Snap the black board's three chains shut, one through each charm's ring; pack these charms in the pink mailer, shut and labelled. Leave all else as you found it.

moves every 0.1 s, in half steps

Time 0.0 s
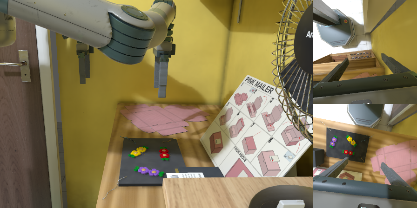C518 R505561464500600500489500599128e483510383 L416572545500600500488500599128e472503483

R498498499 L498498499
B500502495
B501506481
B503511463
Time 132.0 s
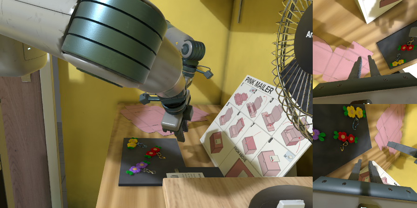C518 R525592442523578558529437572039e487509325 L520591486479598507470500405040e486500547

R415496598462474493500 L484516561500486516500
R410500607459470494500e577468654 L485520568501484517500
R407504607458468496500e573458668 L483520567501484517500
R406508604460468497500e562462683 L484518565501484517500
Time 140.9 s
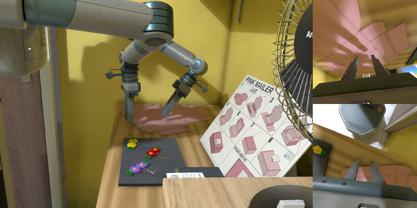C518 R475605500500600500469500595040e497504426 L512603523447585500499500400050e478512559

L498498499
R498500499 L499500497
R499508497 L500510496
R500518496 L499520497
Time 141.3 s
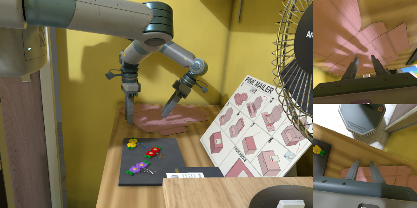C518 R474605501500600500469500595040e497504426 L512604523447585500499500400050e478512559

R500526496 L498530499
R499526497 L498530499
R498518499 L497522498
hold
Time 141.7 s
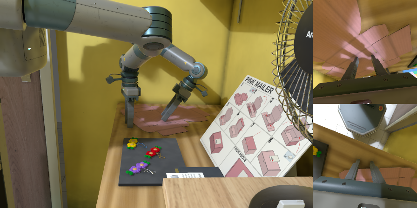C518 R475610500500600500469500595040e497507426 L512608523447585500499500400050e478515557

hold
R503502502
R509502505
R513502510
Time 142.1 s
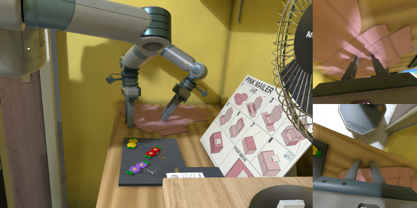C518 R475610501500600500469500595040e497507427 L512608523447585501499500400050e478515557

R515502509502500501500
R512500507507500504500
R510496503515500507500
R508494502522500511500
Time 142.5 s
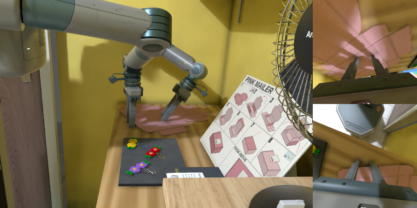C518 R476609502497600504469495595040e497508425 L512608523447585501499500400050e478515557

R508492502524500510500
R508490502521500508500
R510486503515500507500
R511482505511500505500
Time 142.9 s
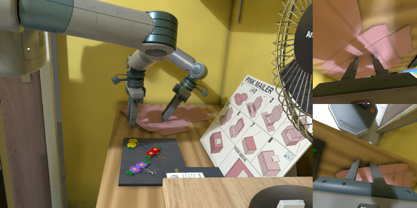C518 R477608502491599514469484594040e500510416 L512608523447585501499500400050e478515557

R511480505510498503500
R513486506510482499500
R516492505509462494500
R511496505509454489500
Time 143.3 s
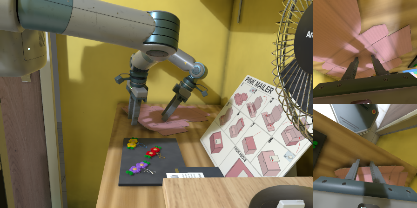C518 R478606503489598517457480588040e501510413 L512608523447585501499500400050e478515557

R506494501506458490500
R505484503
R512474507499494495500
R522468514497508498500
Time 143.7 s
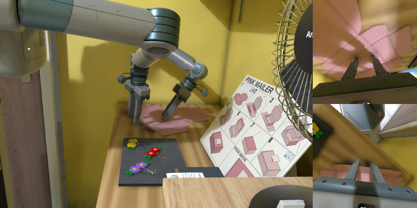C518 R479604503490598516445481581040e501508414 L512608523447585501499500400050e478515557

R531466519497516501500
R538468523505514503500
R541474525512510507500
R545484525513504506500
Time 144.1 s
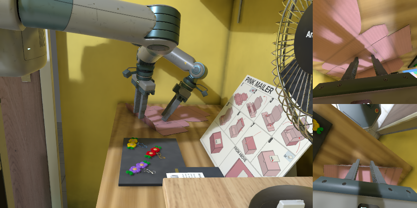C518 R484600506489598518452479585040e501506414 L512608523447585501499500400050e478515557

R547496526510502503500
R545508525
R542516523
R537522520
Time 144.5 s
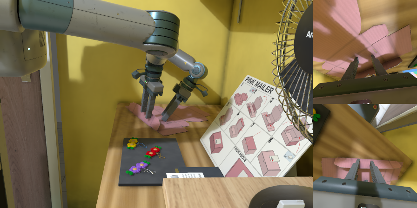C518 R493601511487597522453475584040e501510415 L512608523447585501499500400050e478515557

R532526517
R523528512
R518528509503500499500
R516524508
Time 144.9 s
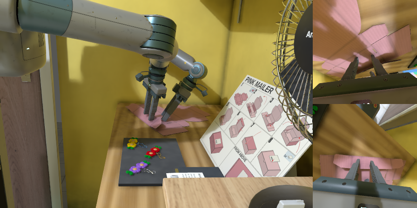C518 R495603513487597521453475585040e499512417 L512608523448585501499500400050e478515557

R513520506
R501500498 L497498498
R486480489e509480485 L496486500
R466462479e515464472 L496476500
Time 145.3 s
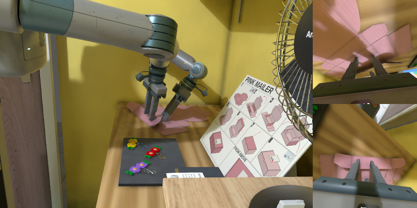C518 R495602512487597522453475585040e499512417 L512607523447585500499500400050e478515557

R443448467e517454468 L495466501
R427436458 L494470499
R424434456
R445452467
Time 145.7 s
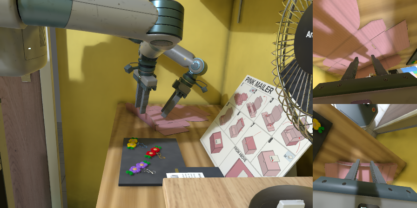C518 R484592506488597523453474584040e503503411 L512603523447585500499500400050e478512560

R469474481
hold
hold
hold
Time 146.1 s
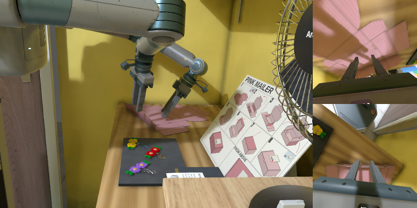C518 R482591505488597523453474584040e503501409 L512604523447585500499500400050e478512559

hold
R504500498503532507500 L507490497502500501500
R510500499505566515500 L517484499
R514502499508590521500 L521482501
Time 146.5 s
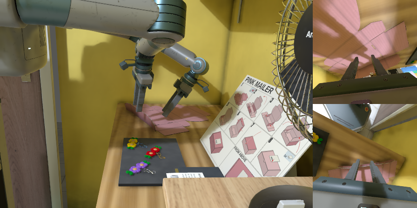C518 R483591505488596527474471592040e503502407 L513602523447585501499500400050e478512558

R516502500510596525500 L518488504
R517502499511598528500 L512492507
R516502500512596531500 L509496508
R516502500511596535500 L508498510
